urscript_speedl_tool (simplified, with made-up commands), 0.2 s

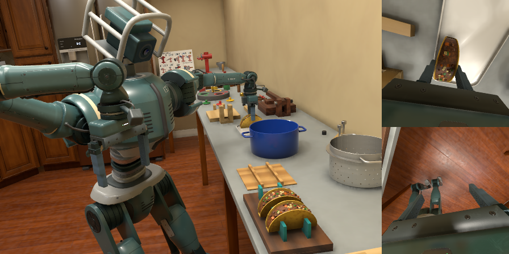R -171 285 654, -1 100 -1, -62 -1 -78, 110. L 272 485 1652, 1 100 -1, 9 -1 -100, 46. Base. Camera 543, -3 29 96, 100 10 0

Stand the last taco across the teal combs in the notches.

right: speedl(in_tool([0.000, 0.000, 0.000, 0.00, 0.00, 0.00]), a=5)
right: rq_move(0)
left: speedl(in_tool([0.001, 0.001, -0.055, 0.00, 0.00, 0.00]), a=5)
left: rq_move(152)
set_base([0.000, 0.000, 0.00])
